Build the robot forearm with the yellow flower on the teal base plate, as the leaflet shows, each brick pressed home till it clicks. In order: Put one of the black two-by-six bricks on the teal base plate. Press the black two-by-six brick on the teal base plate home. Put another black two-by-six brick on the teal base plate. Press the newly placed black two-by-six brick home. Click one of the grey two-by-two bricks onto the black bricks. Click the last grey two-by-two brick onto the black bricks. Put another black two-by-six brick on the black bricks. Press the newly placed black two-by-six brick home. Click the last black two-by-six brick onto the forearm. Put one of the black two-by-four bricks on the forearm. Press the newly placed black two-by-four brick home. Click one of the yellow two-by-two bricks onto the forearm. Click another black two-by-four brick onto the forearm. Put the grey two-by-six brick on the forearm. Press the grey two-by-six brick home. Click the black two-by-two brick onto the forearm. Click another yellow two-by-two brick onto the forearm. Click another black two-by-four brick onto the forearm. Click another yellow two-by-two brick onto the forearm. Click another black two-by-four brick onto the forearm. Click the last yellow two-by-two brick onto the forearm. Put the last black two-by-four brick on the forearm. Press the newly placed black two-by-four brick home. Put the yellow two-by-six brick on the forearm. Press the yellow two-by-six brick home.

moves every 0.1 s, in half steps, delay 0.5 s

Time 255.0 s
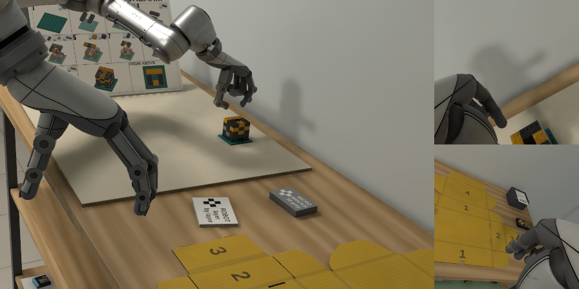C523 R472579399500600500600500499103t509490633i525612635m507613635r489613631e374530351 L522626611507600494415503448019t516474622i517425623m507453580r489456571e417567645

L463416487t498508506i500493506
L453408483
L449412484
L453418485e475450506
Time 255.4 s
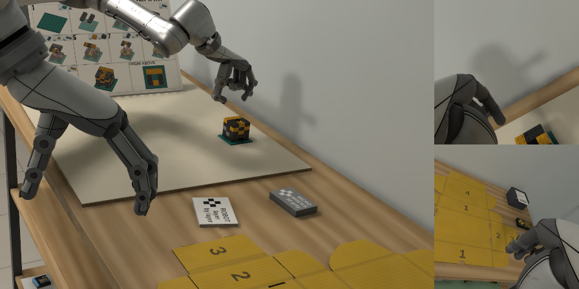C523 R472579399500600500600500499103t509490633i525612635m507613635r489613631e374530351 L521621611507600494415503448029t515480623i516418625m507453580r489456571e417566645

L460432487
L466442489
L474456492
L481466493
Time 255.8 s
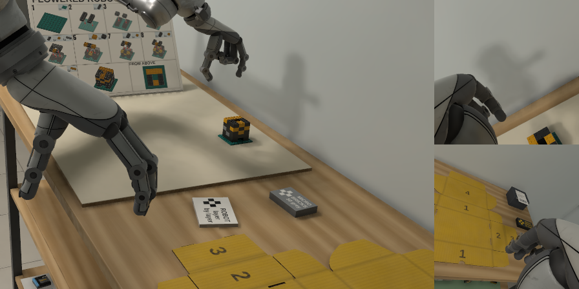C523 R472579399500600500600500499103t509490633i525612635m507613635r489613631e374530351 L513603608508600495415504448043t512490630i516409632m507453580r489456571e412557647

L489482497t500499500
hold
L497498500
hold
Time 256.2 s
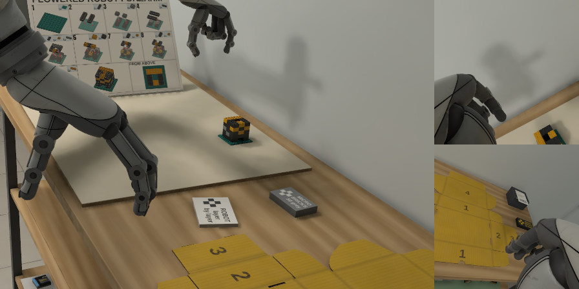C523 R472579399500600500600500499103t509490633i525612635m507613635r489613631e374530351 L505590605508600495415504448043t512490630i516409632m507453580r489456571e406547648

hold
hold
hold
hold
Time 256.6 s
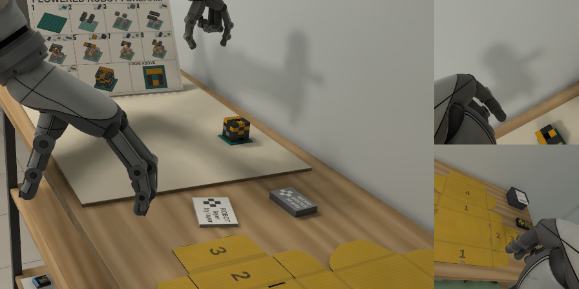C523 R472579399500600500600500499103t509490633i525612635m507613635r489613631e374530351 L503587605507600494415503448042t512489630i516409632m507453580r489456571e405545649

hold
hold
hold
hold
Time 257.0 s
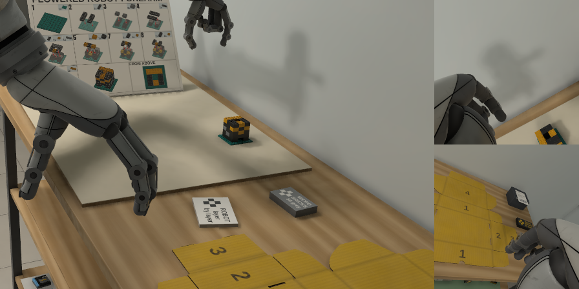C523 R472579399500600500600500499103t509490633i525612635m507613635r489613631e374530351 L503586605507600494415503448042t512489630i516409632m507453580r489456571e405545649

hold
hold
hold
hold
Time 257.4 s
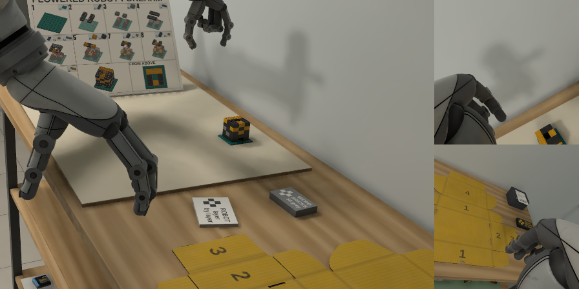C523 R472579399500600500600500499103t509490633i525612635m507613635r489613631e374530351 L503586605507600494415503448042t512489630i516409632m507453580r489456571e405545649

done
